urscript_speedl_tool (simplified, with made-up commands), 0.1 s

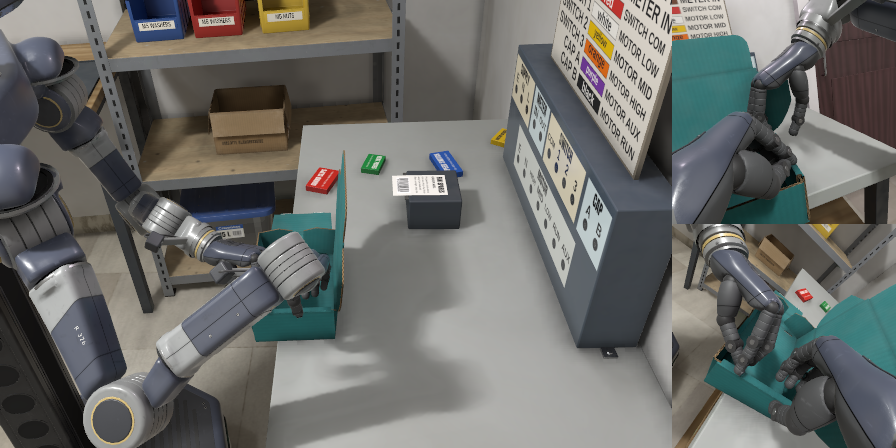R -93 716 726, 1 100 9, 0 -9 100, 23, tips 14 28 124, 21 67 125, 4 66 126, -12 66 121, -28 68 109. L -158 738 743, 39 72 -58, -87 49 2, 0, tips 15 -51 118, 22 -55 127, 4 -49 125, -12 -51 122, -27 -53 109. Base. Camera 1614, -3 61 79, 100 4 0

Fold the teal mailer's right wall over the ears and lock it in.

right: speedl(in_tool([0.003, -0.052, -0.018, -0.13, 0.01, -0.02]), a=5)
right: rq_move(193)
right: set_thumb([0.000, 0.000, 0.000])
right: set_index([0.000, 0.000, 0.000])
right: set_middle([0.000, 0.000, 0.000])
right: set_ring([0.000, 0.000, 0.000])
right: set_little([0.000, 0.000, 0.000])
left: speedl(in_tool([0.000, 0.000, 0.000, 0.00, 0.00, 0.00]), a=5)
left: rq_move(255)
left: set_thumb([0.000, 0.000, 0.000])
left: set_index([0.000, 0.000, 0.000])
left: set_middle([0.000, 0.000, 0.000])
left: set_ring([0.000, 0.000, 0.000])
left: set_little([0.000, 0.000, 0.000])
set_base([0.000, 0.000, 0.00])
